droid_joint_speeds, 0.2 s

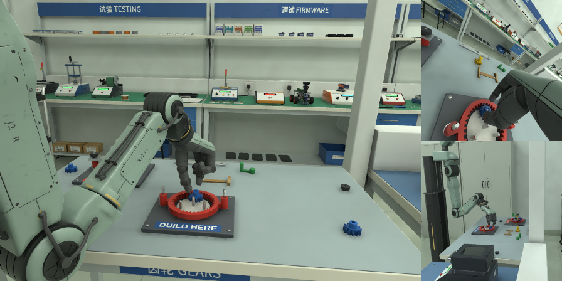R joints 26 0 127 -3 -89 0, 497 -197 68, 0 -4 -100, 88 -47 2, 15, tips 19 32 149, 20 81 150, 8 52 89, -14 49 80. Torso joints 613. Base. Camera -249 -301 415, 96 8 -29, 8 -100 2

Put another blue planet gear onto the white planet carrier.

[-0.50, 0.17, 0.20, -0.31, -0.40, 0.36, 0.86, -0.001, -0.006, 0.000, 0.000, 0.014, 0.000, 0.000, 0.000, 0.000, 0.000, 0.000, 0.000, 0.000, 0.000, 0.000, 0.00]
